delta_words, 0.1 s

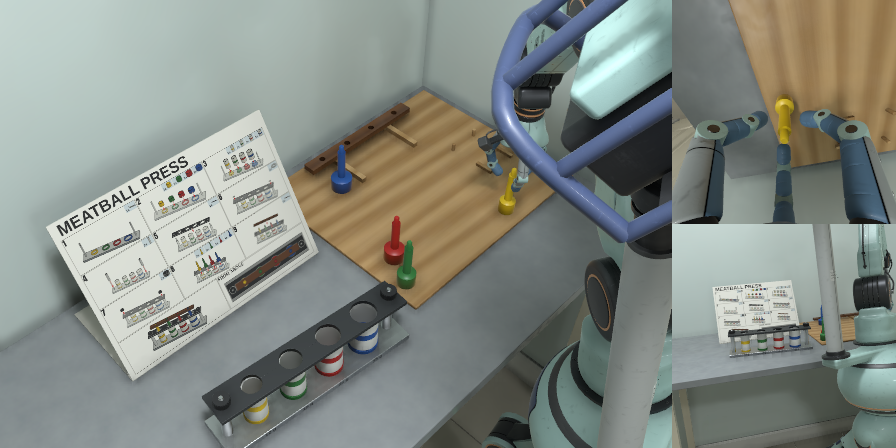R 338 1021 1099, 0 100 -1, 0 1 100, 44, tips 0 -30 147, 26 14 147, -26 15 147. Base. Camera 1128, 0 73 69, 100 0 0

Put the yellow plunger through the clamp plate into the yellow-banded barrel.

R down 10 tipaway 0 open 1i500500499m500501500 B500500500
